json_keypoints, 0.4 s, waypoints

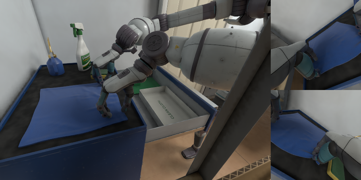R 857 -167 183, 8 0 -100, 100 3 8, 0, tips 22 48 154, 31 64 155, 7 62 154. L 849 72 195, 9 4 -100, -100 -3 -9, 39, tips 22 -28 153, 30 -88 154, 6 -87 154. Base. Camera 926 425 507, -33 -78 -53, -93 36 5
{"right": {"points": [847.0, -167.3, 302.5, 846.9, -167.1, 182.1, 866.9, -166.5, 183.7], "thumb": [21.6, 47.6, 153.6], "index": [30.8, 64.0, 155.3], "middle": [6.8, 62.5, 154.1]}, "left": {"points": [838.9, 66.7, 314.2, 820.2, 70.7, 192.1, 878.5, 72.4, 197.3], "thumb": [21.5, -28.5, 153.0], "index": [29.8, -87.6, 154.4], "middle": [5.8, -87.4, 154.2]}, "base": [0.0, 0.0, 0.000]}

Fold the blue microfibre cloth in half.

{"right": {"points": [847.5, -167.0, 297.9, 847.3, -167.0, 177.5, 867.2, -166.6, 179.2], "thumb": [25.6, 81.3, 138.7], "index": [28.5, 41.2, 145.2], "middle": [6.8, 53.5, 149.2]}, "left": {"points": [834.9, 68.8, 298.0, 816.1, 66.8, 176.0, 874.6, 68.4, 181.1], "thumb": [21.9, -28.2, 153.2], "index": [29.7, -87.6, 154.3], "middle": [5.4, -87.0, 154.0]}}
